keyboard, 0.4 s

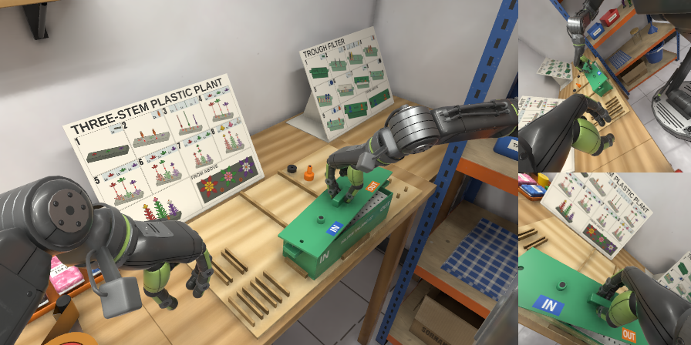R 173 487 579, 1 100 1, -68 0 73, 10, tips 13 31 124, 25 55 126, 6 58 125, -10 43 56, -22 42 51. L -101 412 284, 1 100 0, -73 0 -68, 20, tips 15 -30 124, 24 -64 126, 6 -65 126, -10 -40 66, -21 -39 60. Base. Camera 614, 0 60 80, 100 0 0

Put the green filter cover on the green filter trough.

R> d1 r1 s1 q6 x10 thumb -2 -5 2 index 0 1 0 middle 1 2 1 L> x1
